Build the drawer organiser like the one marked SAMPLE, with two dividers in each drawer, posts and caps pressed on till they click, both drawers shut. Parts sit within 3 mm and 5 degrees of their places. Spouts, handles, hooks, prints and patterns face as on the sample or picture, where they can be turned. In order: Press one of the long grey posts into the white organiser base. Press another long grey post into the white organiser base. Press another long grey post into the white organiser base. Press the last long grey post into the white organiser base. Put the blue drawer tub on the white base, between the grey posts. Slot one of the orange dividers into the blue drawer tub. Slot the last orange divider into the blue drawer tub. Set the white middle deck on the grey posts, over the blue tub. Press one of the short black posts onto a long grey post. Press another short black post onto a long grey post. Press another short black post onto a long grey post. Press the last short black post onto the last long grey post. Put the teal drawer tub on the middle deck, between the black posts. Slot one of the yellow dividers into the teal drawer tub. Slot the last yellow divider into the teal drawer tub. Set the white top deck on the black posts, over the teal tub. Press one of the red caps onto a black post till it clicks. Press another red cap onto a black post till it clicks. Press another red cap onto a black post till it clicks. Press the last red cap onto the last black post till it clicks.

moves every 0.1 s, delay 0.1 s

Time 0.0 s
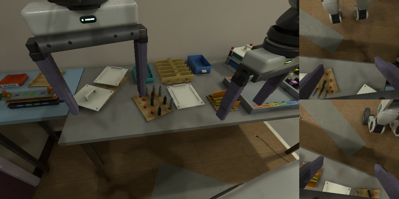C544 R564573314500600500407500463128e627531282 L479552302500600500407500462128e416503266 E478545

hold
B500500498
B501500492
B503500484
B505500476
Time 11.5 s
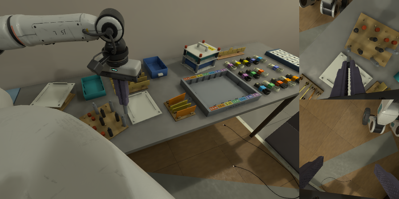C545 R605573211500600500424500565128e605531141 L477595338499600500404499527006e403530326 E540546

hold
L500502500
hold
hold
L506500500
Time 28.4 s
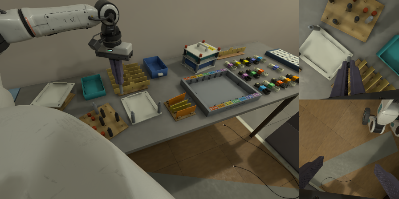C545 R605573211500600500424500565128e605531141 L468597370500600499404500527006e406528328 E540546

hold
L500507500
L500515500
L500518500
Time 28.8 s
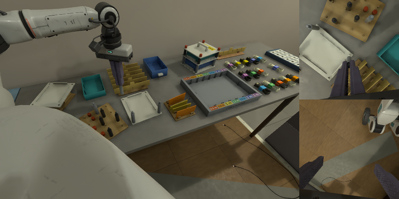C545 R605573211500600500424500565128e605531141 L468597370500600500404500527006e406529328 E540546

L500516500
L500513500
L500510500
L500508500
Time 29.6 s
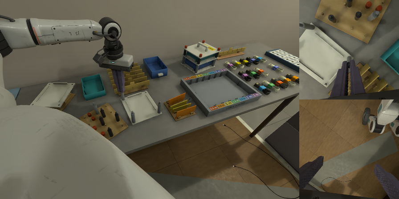C545 R605573211500600500424500565128e605531141 L468608370500600500404500527006e406530328 E540546

L500508500
L500513500
L499518500
L499521500
L499522500
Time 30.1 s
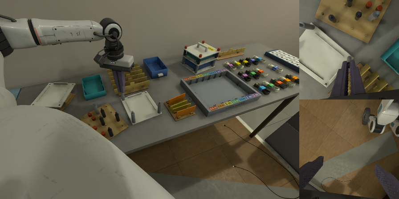C545 R605573212500600500424500565128e605531142 L468608371499600500404499527006e407531330 E540546

hold
L499521500
hold
L499519500
L499509500
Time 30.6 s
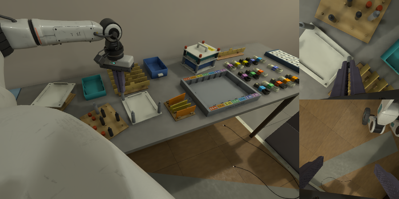C545 R605573212500600501424500565128e605531142 L468608371499600500404499527006e407531330 E540546

L499499500
L500497500
L500497500
hold
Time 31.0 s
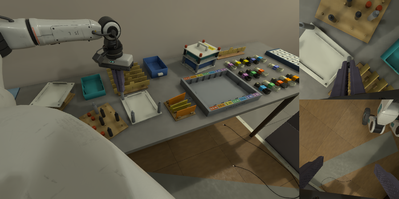C545 R605573211500600500424500565128e605531141 L468607370500600500404500527006e406531328 E540546

hold
L500501500
L500503500500500499515
hold
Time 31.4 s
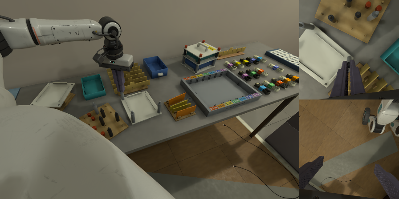C545 R605573211500600500424500565128e605531141 L468607370500600500404500527006e406531328 E540546

hold
hold
L500499500
L500493500
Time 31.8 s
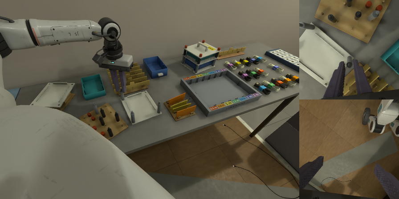C545 R605573211500600500424500565128e605531141 L467608370500600500404500527021e406531328 E540546

L499484499
L494475494
L486471488
L474476479
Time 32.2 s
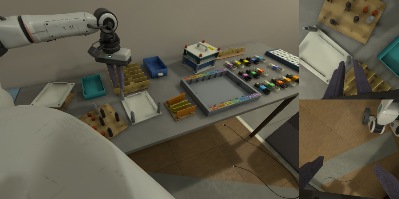C545 R605573211500600500424500565128e605531141 L466601369500600500404500527021e404531326 E540546

L465484470
L461494467
L462501468e473526465
L469508474e481526470
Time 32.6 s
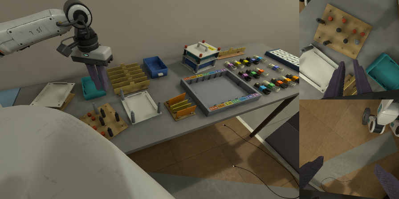C545 R605573211500600500424500565128e605531141 L450593355501600501404501527021e391538314 E540546

L477512481
L487513489
L495511495
L499507499
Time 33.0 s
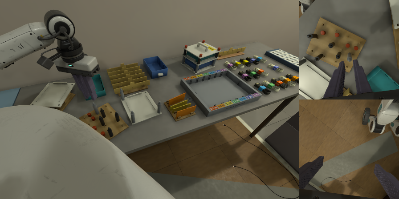C545 R605573211500600500424500565128e605531141 L442598348501600500404500527021e384547303 E540546

hold
L500500500
hold
L500501500
L500505500
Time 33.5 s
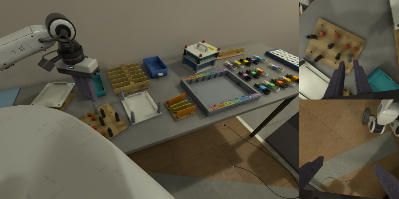C545 R605573211500600500424500565128e605531141 L441599348500600500404500527021e384547302 E540546

L500511501
L500515501
L500517501
L499514500
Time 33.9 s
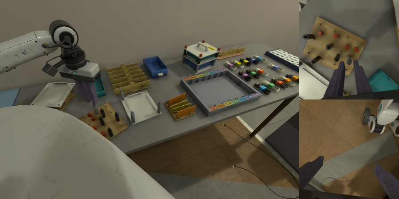C545 R605573211500600500424500565128e605531141 L441605348500600500404500527021e383546302 E540546

L499509500
L500505500
hold
hold
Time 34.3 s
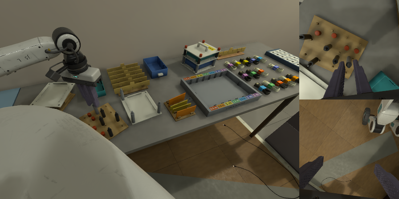C545 R605573211500600500424500565128e605531141 L441608348500600500404500527021e383546301 E540546

L500499500500500500479
hold
hold
hold
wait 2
